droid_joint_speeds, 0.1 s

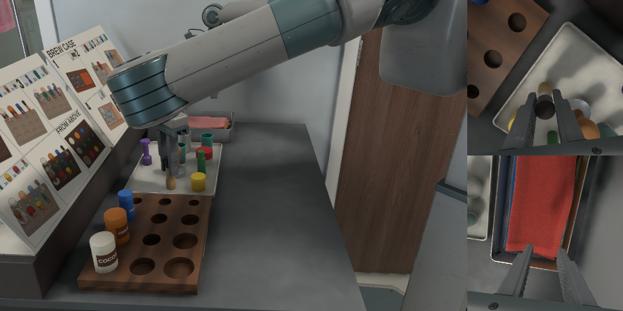R joints 78 -12 -87 34 79 -83 -3, 733 103 143, 0 0 -100, 75 -66 0, 39. L joints 37 67 -56 110 67 -81 -48, 481 444 66, 0 -1 -100, 100 6 0, 26. Torso joints 795. Base. Camera -319 894 571, 68 -57 -46, -64 -77 1

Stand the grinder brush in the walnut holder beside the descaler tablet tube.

[0.00, 0.01, 0.00, 0.01, 0.00, 0.00, 0.01, 0.70, 0.19, 0.06, -0.08, 0.10, 0.11, -0.08, 0.06, 0.84, -0.002, 0.000, 0.000, 0.00]
